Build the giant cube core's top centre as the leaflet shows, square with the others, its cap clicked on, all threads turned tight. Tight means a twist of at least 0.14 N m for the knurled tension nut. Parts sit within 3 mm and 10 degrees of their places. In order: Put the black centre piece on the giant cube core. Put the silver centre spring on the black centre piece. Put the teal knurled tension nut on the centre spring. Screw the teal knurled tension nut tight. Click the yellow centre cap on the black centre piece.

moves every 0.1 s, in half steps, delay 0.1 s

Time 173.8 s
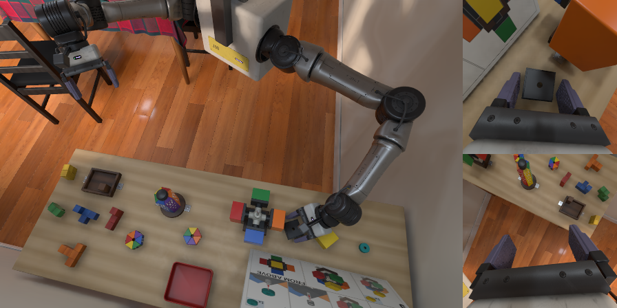C564 R406631362517585451408496461094e375633451 L546710278436575483474500596058e617648351

L502504501
L500502500
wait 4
L507496497
L512490494
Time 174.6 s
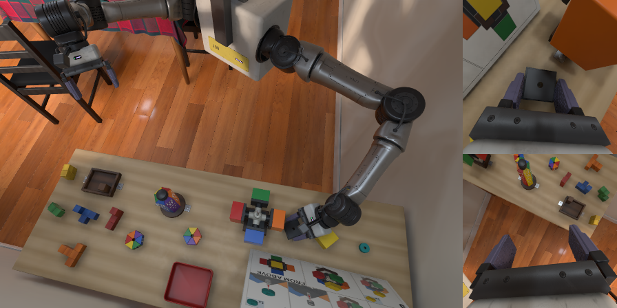C564 R406631362517585451408496461094e375633451 L546710278436575483474500597054e617648351

L516478492
L516464492
L509438494500498500500
L500414497500496500500
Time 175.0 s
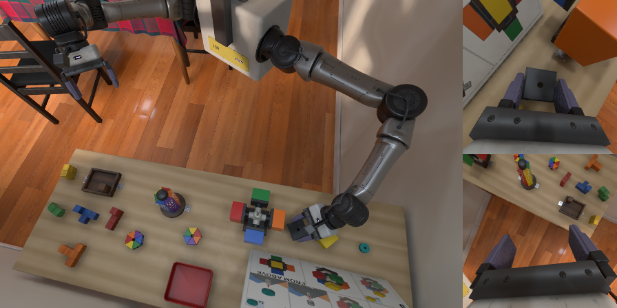C564 R406631362517585451408496461094e375633451 L549704277437575483474500596054e618647352

L492396501500492500500e513486517
L483388503500486500500e511490515
L474388506500476500500
L465396507500470500500
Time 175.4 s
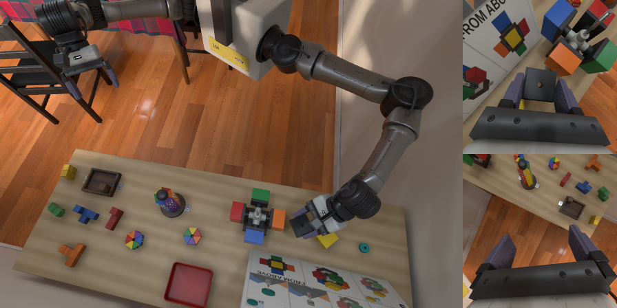C564 R406631362517585451408496461094e375633451 L546679277439576476463500593054e621643356

L461412509499464502500
L459432510500462503500
L457456511502462501500
L457478511500462500500
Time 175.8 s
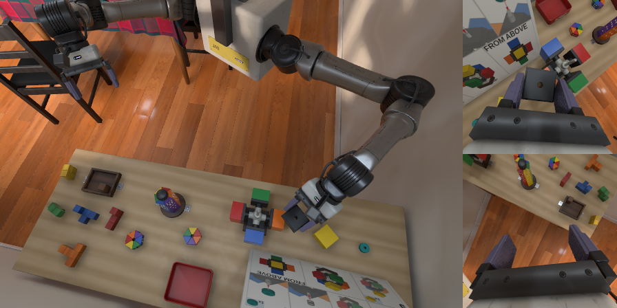C564 R406631362517585451408496461094e375633451 L538664280448575460439500580054e620643354

L459492510500460500500
L459498510500460500500
L459500510500462500500
L459500512500462500500
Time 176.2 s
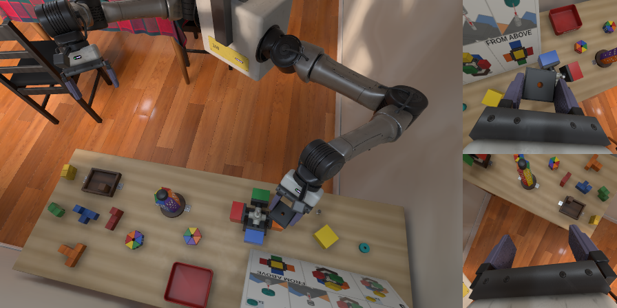C564 R406631362517585451408496461094e375633451 L530663281459575448422500562054e616646350

L460500511502462501500
L462502512500462500500
L466502510500466500500
L470500511499470502500
